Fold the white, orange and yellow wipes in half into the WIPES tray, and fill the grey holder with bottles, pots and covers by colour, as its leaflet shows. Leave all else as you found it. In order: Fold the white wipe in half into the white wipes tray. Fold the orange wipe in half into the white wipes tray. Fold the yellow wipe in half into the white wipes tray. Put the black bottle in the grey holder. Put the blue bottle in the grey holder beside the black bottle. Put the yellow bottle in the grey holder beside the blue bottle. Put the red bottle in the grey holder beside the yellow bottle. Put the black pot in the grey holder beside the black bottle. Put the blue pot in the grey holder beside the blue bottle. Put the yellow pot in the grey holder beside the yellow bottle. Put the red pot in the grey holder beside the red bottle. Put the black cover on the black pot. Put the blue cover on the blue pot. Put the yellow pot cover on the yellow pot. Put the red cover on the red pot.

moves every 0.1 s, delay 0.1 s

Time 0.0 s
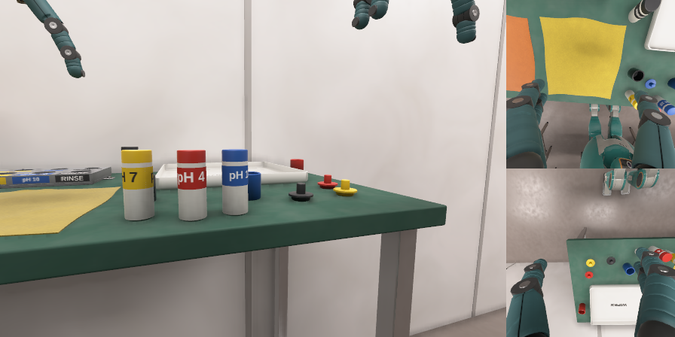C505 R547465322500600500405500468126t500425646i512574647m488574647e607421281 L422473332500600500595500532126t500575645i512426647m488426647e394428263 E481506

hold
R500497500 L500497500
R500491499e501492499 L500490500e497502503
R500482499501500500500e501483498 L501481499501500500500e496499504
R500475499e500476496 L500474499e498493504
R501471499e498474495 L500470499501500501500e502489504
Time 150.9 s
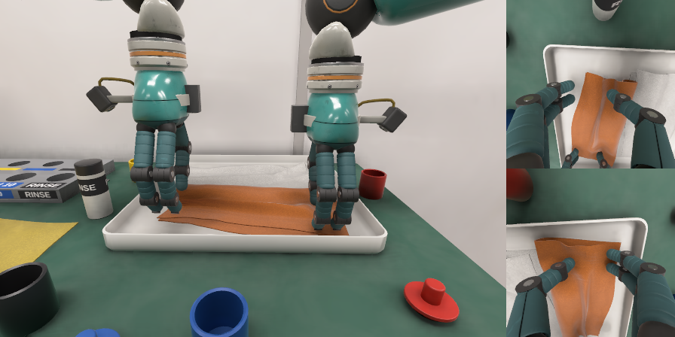C519 R523539323500600498497498400046t500468645i512531646m488531646e589463294 L475534326500600499503501600046t500533646i512469646m488469647e408459295 E500520

L503499518504500500500
L503502516503500500500
L502505511
L501509506
L500511504
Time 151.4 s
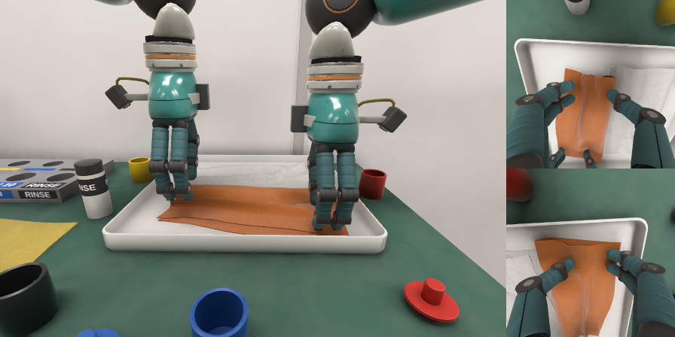C519 R523539323500600498497498400046t500468645i512531646m488531646e589463294 L476534334500600504503496600046t500533646i512469646m488469647e411460296 E500520

L500510502
L500506500
L500504500
L500504500
L500504500
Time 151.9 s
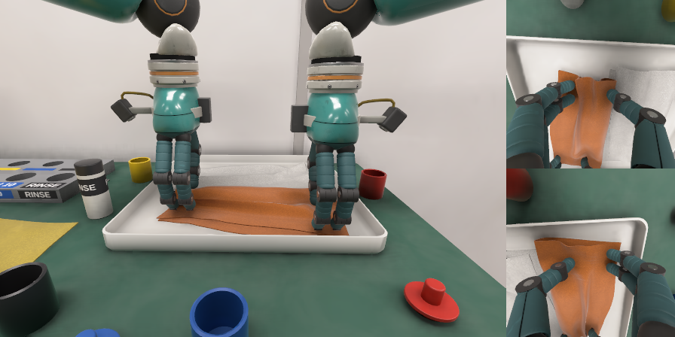C519 R523539323500600498497498400046t500468645i512531646m488531646e589463294 L476538335500600504503496600046t500533646i512469646m488469647e412462297 E500520

L500504500
hold
hold
L500502499t500502500i500497500m500497500
L500502498t500504500i500495500m500495500
L500501497i500494500m500494500
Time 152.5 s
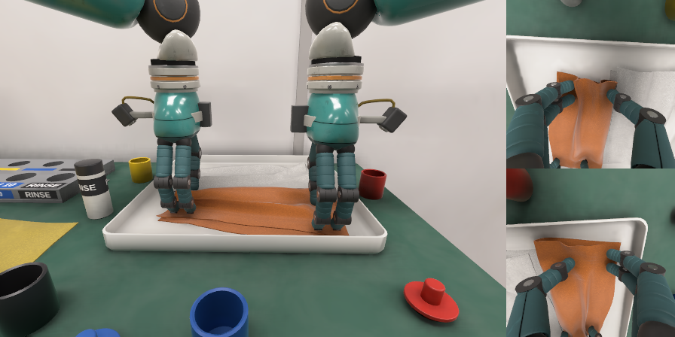C519 R523539323500600498497498400046t500468645i512531646m488531646e589463294 L476540335500600504503496600047t500533646i512469646m488469646e412463297 E500520

L500501497t500503500i500493500m500493500
L500501497t500503500i500493501m500492500
L500501497t500504500i500492501m500492500
L500501497t500504500i500493500m500492500
L499502497t500504500i500492500m500492500
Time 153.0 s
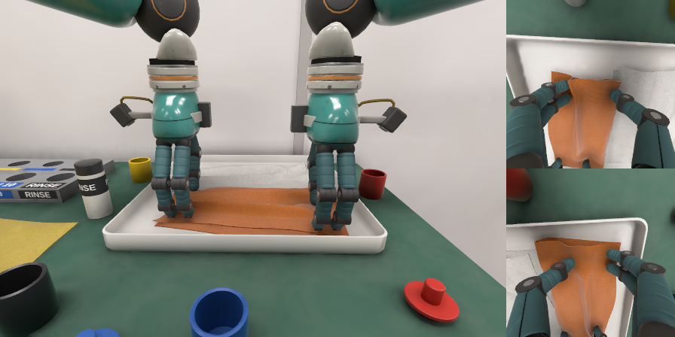C519 R523539323500600498497498400046t500468645i512531646m488531646e589463294 L476539333500600504503496600060t500538646i512461647m488461646e412463297 E500520

L499502497t500503500
L499501497t500504500i500493500m500493500
L499501497
L500501497t500505500i500494500m500494500
L500501497m500496501
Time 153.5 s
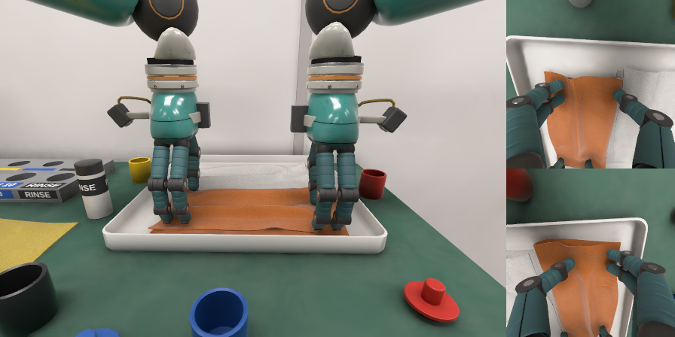C519 R523539323500600498497498400046t500468645i512531646m488531646e589463294 L476539332500600504503496600074t500544646i512453646m488453646e411462296 E500520

L500501496t500504500i500496500m500495501
hold
L499502497m500498500
Li500500501
Li500501501m500499500
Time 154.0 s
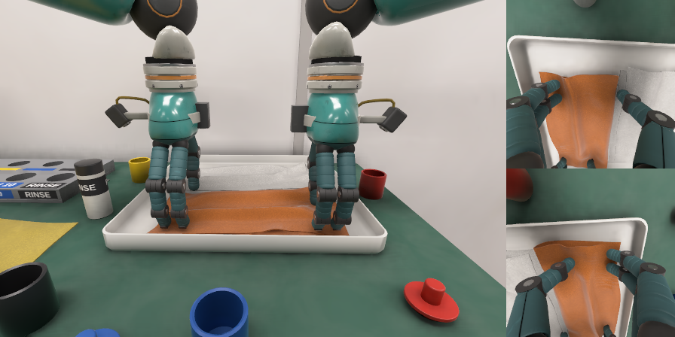C519 R523539323500600498497498400046t500468645i512531646m488531646e589463294 L476539331500600504503496600083t500548646i512448646m488449647e411462296 E500520

Li500502501m500499500
Li500503500m500501500
L500501500i500503500
R500497500 L500498500i500504500m500501500
R500494500 L500495500i500504500m500501500e499493499
R500492500 L500492500m500502500
R500491500 L500491499i500501500
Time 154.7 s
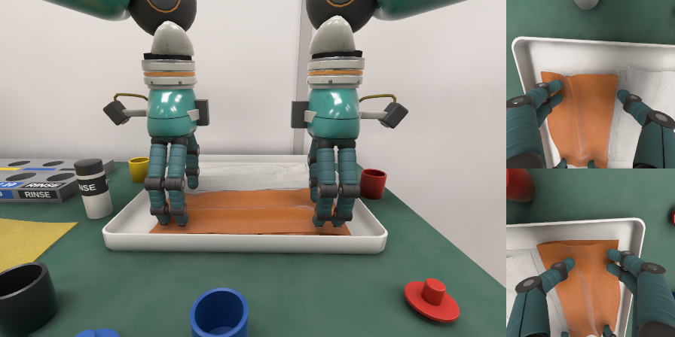C519 R523537323500600498497498400046t500468645i512531646m488531646e589463294 L476538331500600504503496600080t500549646i512452647m488450647e411461296 E500520

R500488500 L500488499
R500484500t500501500e500488499 L500482500t500497500i500504500m500504500
R500481499 L500477499t500489500i500512500m500512500
R500479498 L499476497i500512500m500512500
R500477497 L499475496t500492500i500512500m500512500
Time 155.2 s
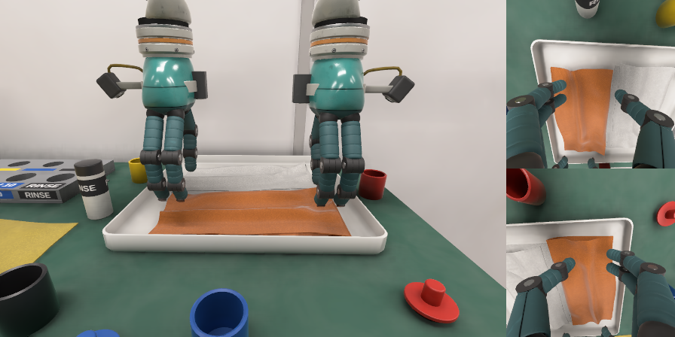C519 R523529323500600498497498400045t500469645i512531646m488531646e590458293 L476529330500600504503496600066t500542646i512460647m488458647e410457295 E500520

R500475496 L499474494t500495500i500505500m500505500
R500473494 L499472490t500495500i500505500m500505500
R500471490 L499472484t500495500m500504500
R500471485 L498473478t500497499
R500474482 L497475474t500487497i500510498m500510498
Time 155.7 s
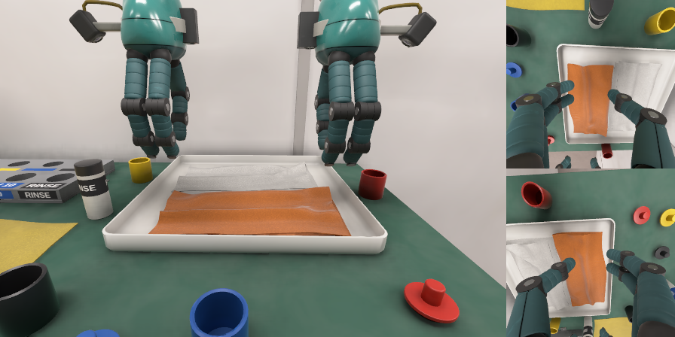C519 R523515319500600498497498400045t500469645i512531646m488531646e591451292 L475514324500600504503496600048t500534646i512469647m488468647e407449293 E500520

R500480480 L498480472t500496499i500504499m500503499
R500485479 L499486472t500501501i500498500m500499500
R501490478 L499491472m500496501e493490493
R501493476 L499494472498499500500e494492494
R500495476 L499496473497499500500e495494495
